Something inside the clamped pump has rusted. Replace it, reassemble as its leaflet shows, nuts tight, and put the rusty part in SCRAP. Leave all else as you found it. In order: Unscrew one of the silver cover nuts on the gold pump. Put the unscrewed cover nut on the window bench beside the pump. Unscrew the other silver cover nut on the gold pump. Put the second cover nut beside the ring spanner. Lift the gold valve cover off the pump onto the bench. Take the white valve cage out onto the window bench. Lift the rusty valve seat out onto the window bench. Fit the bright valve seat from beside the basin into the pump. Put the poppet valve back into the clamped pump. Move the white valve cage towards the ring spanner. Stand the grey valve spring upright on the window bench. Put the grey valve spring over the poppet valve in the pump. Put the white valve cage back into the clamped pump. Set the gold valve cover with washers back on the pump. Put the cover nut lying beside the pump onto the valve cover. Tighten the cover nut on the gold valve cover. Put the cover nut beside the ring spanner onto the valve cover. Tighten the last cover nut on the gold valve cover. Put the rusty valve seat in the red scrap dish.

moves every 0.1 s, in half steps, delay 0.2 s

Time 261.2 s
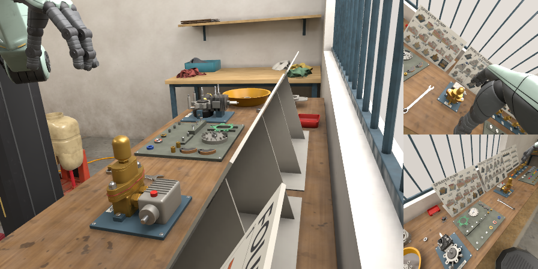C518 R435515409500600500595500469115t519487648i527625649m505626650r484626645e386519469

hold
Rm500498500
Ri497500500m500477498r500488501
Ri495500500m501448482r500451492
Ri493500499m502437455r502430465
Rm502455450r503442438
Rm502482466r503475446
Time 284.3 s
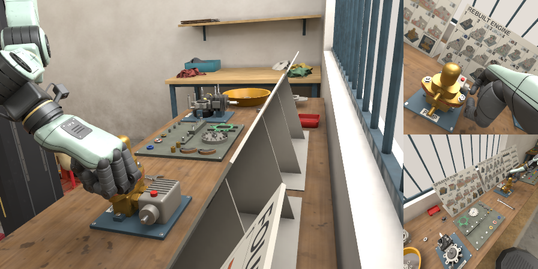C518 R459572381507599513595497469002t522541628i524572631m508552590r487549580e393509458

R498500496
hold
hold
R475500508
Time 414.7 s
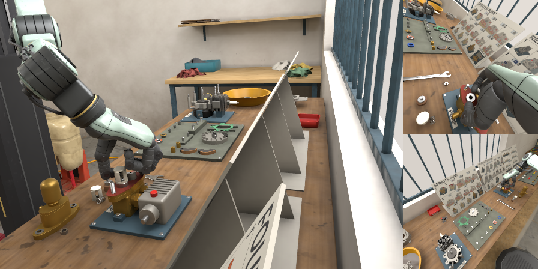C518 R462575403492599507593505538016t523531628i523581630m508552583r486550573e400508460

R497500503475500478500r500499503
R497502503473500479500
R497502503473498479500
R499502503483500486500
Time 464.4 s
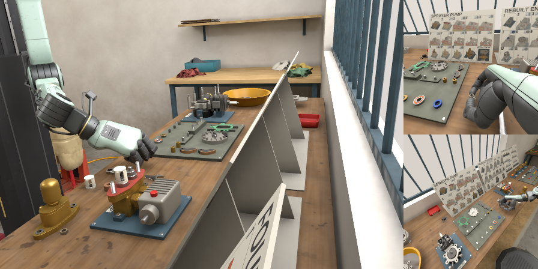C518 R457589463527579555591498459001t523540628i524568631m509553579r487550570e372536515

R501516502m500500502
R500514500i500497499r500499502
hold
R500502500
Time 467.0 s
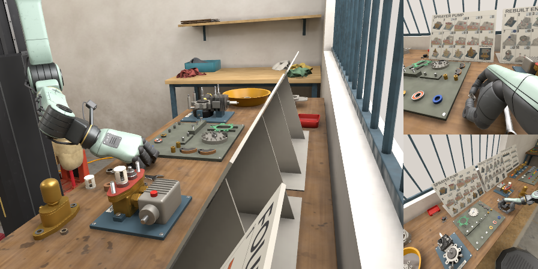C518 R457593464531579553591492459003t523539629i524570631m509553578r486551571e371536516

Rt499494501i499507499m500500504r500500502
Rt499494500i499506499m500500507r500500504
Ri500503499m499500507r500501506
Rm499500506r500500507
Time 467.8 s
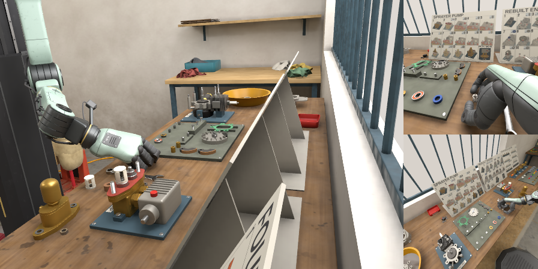C518 R457593464531579553591492459012t523533628i524576630m508553589r486549580e371536516

Rt499501500
hold
Rr500501500
Rt499501501r500500499
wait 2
Rr500500499
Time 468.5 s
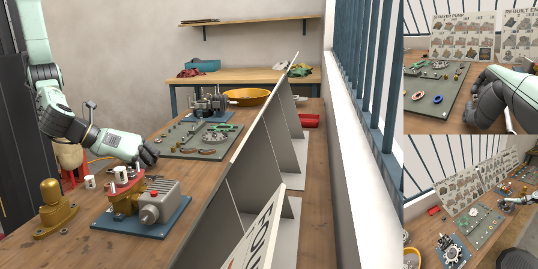C518 R457593464531579553591492459011t522534629i523576630m508553589r487548583e371536516

hold
R501504502500500500500r500500498
R501502502492506501500
R501498502484510503500r500500498
R501496502476504506500r500501498
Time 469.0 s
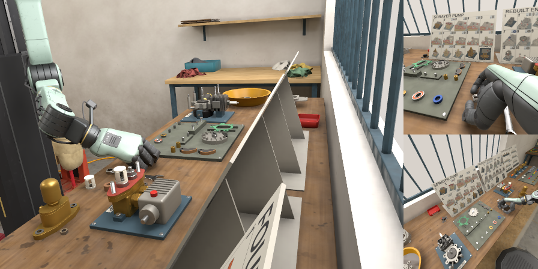C518 R457593463531581550590492458011t522534629i523576630m508553589r487548581e371537518

R502496499472496510500r500501499
R500496496470490511500
R499496494470486511500t501501499
R500498496472486510500t501502499
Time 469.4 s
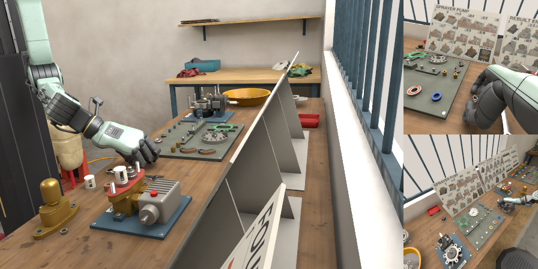C518 R457593463525591533592489462011t521535629i523576630m508553589r487548580e368537523

R500498496471488508500t501502500
R498498496471488508500
R498500496471486508500
R501500497472488506500
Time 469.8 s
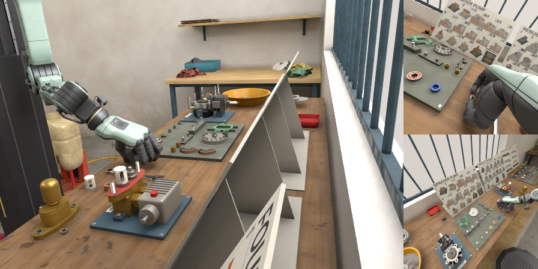C518 R456593461515598514596489473009t522537629i523576630m508553589r487548580e367537525

R501500497476490504500
hold
R500500500
R500500500500500500500
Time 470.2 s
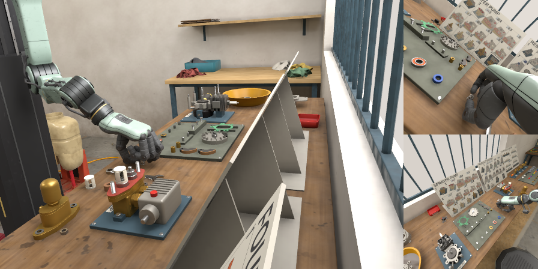C518 R456593459511599498598489482008t522537629i523576630m508553589r487548580e365537527

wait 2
Ri500499500
Rt500504500i501495500
hold
Ri501495500
Rt500502500i500495500
Rt500502500i500495500
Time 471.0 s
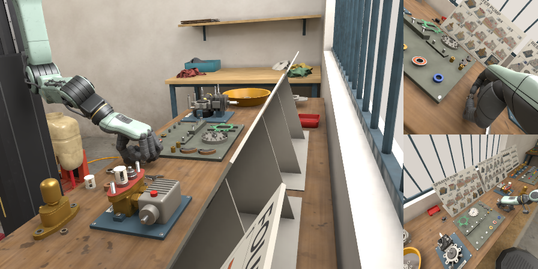C518 R456593459511599498598489482003t522540629i524572630m508553589r487548580e365537527

Rt500499499i500499499
Rt500502498i500498498m500500497r500500497
Rm500500496r500500496
Rt501504498i501497499
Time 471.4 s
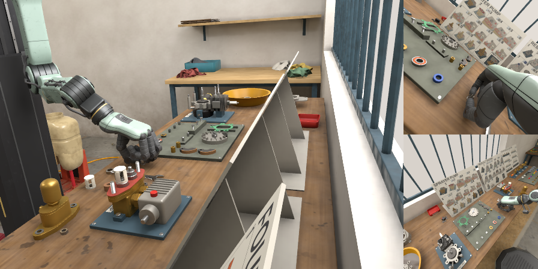C518 R456593459511599498598489482002t522540629i524569631m508553589r487548579e365537527

Rm500500496r500500497
Rm500500496r500500497
Ri500497499m500500496r500500497
Rt500503499m500500496r500500497
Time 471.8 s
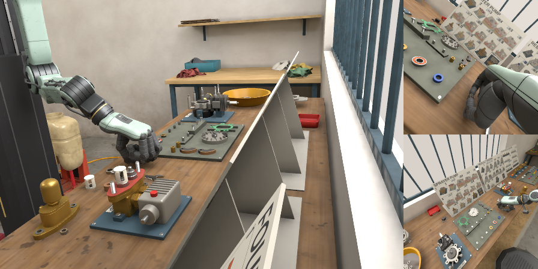C518 R456593459511599498598489482001t523541628i525569630m508553584r487549575e365537527

Rr500501497
hold
hold
Rm500501499r499502499
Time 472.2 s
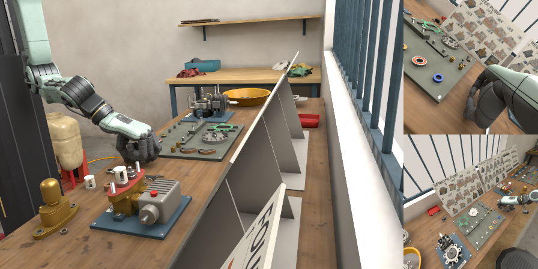C518 R456593459511599498598489482001t522541628i524569630m508553579r487549571e365537527

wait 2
R500492500
R500482500
R500474500500496500500
R500468500500492500500
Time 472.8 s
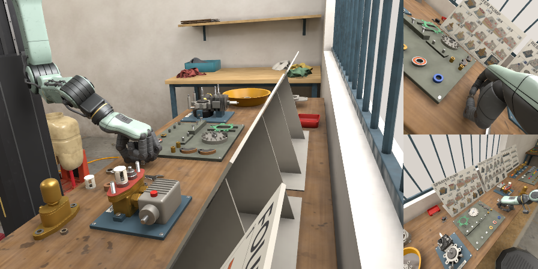C518 R456591459511599498598489482002t522541628i524569630m508554578r486551569e365537527

R501458493500488500500
R502454484500484500500
R504456459500480500500
R508460433501478502500
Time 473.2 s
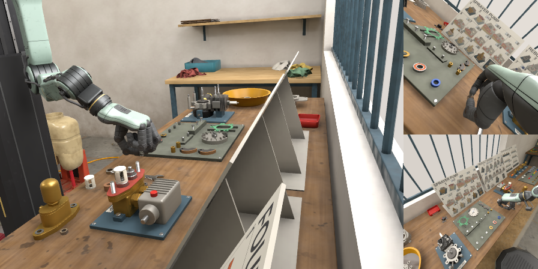C518 R456583458512599499599488490002t522541628i524569630m508554578r486551569e367537524

R510466413501478502500
R511472404500478500500
R512472401500478500500
R513472403501478502500
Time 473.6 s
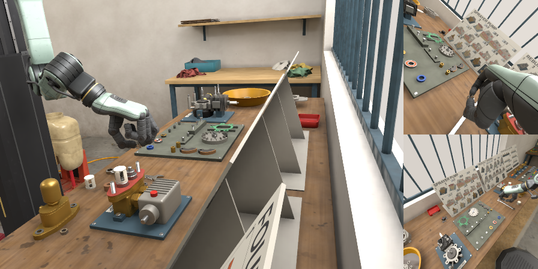C518 R458575443512599500599488506002t522541628i524569630m508554578r486551569e378535505

R511472404501480502500
R511472404500480500500
R512472406500480500500
R511476415498482501500
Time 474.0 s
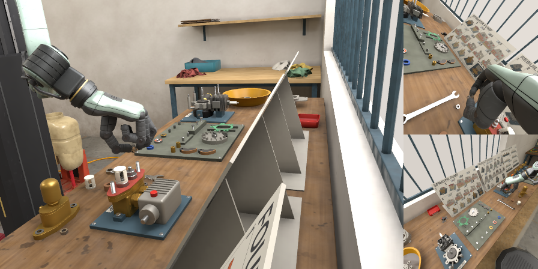C518 R461569421511599503597489523002t522541628i524569630m508554578r486551569e389525481

R508482433498486501500t500503500i501496498
R505490456500490500500
R502500475497494499500
R500510489
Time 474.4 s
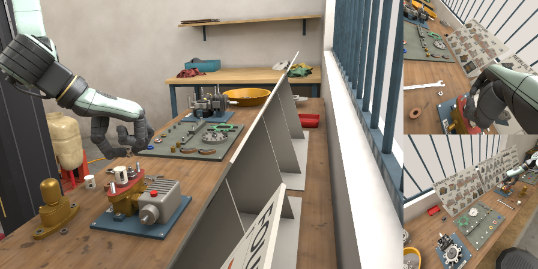C518 R463565405510599505593489535002t522540629i525569630m508554578r486551569e395512463

R499510498
hold
hold
hold
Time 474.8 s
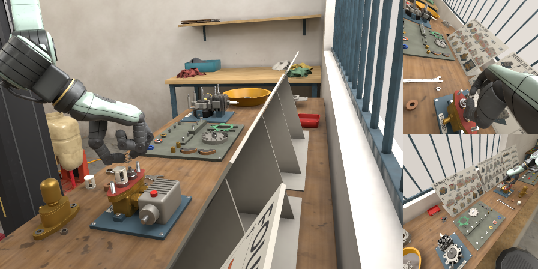C518 R463566402511599504592488537002t522540629i525568630m508554578r486551569e395512462

hold
R501504497500500504500
R501506497498500510500
R502506499
R500506500
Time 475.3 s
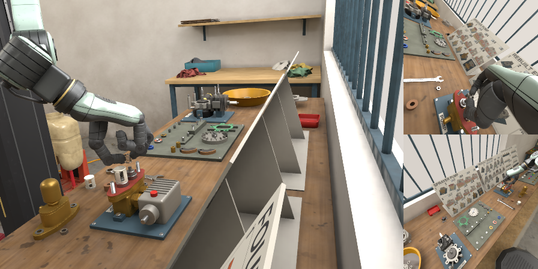C518 R463567402509600503592491537002t522540629i525568630m508554578r486551569e396511462

R500506500
R502504499
R503502501
R501500502
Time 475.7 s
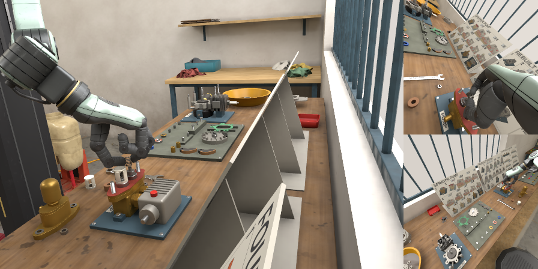C518 R463568402507600503593493537002t522540629i525568630m508554578r486551569e397511462

R499500503
R496502502
R497502499
hold
